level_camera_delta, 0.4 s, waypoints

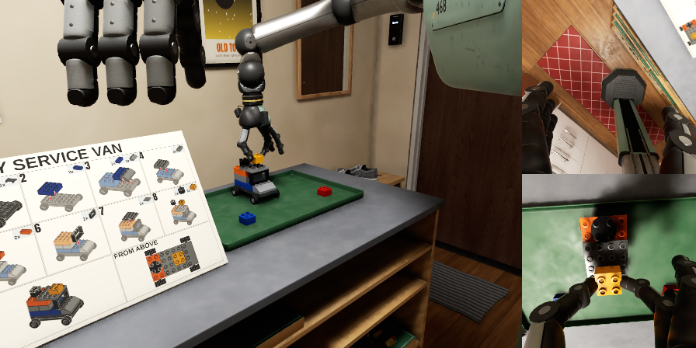R -22 255 1029, 3 100 3, 77 -4 63, 25, tips 0 -22 145, 23 81 144, 0 20 146, -23 78 144. L -70 4 277, 0 100 0, 10 0 99, 126, tips 0 76 145, 23 -74 147, 0 -74 147, -23 -74 147. Base. Camera 397, -1 29 96, 100 4 0

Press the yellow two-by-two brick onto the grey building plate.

R501504499500500500485t500527487i500500500m500460477r500500500 L501500500500500500500 B500500500
